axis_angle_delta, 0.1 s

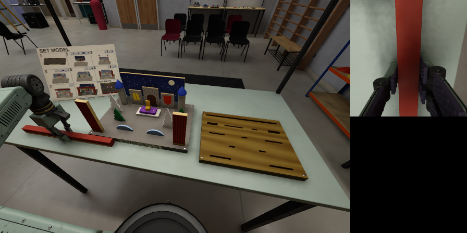R 716 360 -3, 0 0 -100, -91 41 0, 25. Base. Camera 236 -19 467, 71 -17 -69, -23 -97 0

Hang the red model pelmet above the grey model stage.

position: -0.3 -0.2 1.0; gripper: 0.1
base: 0.0 0.0 0.0
